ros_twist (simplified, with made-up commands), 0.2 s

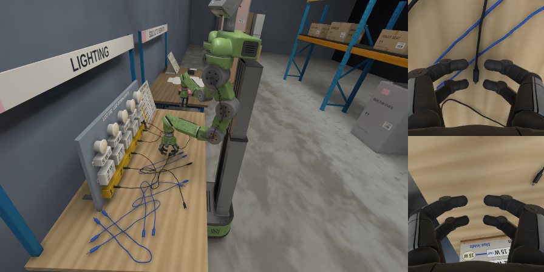R 271 -485 919, 0 0 -100, 18 98 0, 22, tips 18 -19 131, 18 19 131, -18 19 131, -18 -20 131. L 321 87 814, 0 0 -100, 100 -4 0, 22, tips 19 19 131, 18 -19 131, -18 -19 131, -18 20 131. Base. Camera 171 1117 1636, -6 -84 -54, -100 1 10

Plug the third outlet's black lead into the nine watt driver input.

right_twist: {linear: {x: 0.000, y: 0.000, z: 0.000}, angular: {x: 0.00, y: 0.00, z: 0.00}}
right_gripper: {position: 0.022}
right_thumb: {thumb_x: 0.000, thumb_y: 0.000, thumb_z: 0.000}
right_index: {index_x: 0.000, index_y: 0.000, index_z: 0.000}
right_middle: {middle_x: 0.000, middle_y: 0.000, middle_z: 0.000}
right_ring: {ring_x: 0.000, ring_y: 0.000, ring_z: 0.000}
left_twist: {linear: {x: 0.003, y: -0.003, z: -0.046}, angular: {x: 0.00, y: 0.00, z: 0.00}}
left_gripper: {position: 0.022}
left_thumb: {thumb_x: 0.000, thumb_y: 0.000, thumb_z: 0.000}
left_index: {index_x: 0.000, index_y: 0.000, index_z: 0.000}
left_middle: {middle_x: 0.000, middle_y: 0.000, middle_z: 0.000}
left_ring: {ring_x: 0.000, ring_y: 0.000, ring_z: 0.000}
cmd_vel: {linear: {x: 0.000, y: 0.000}, angular: {z: 0.00}}
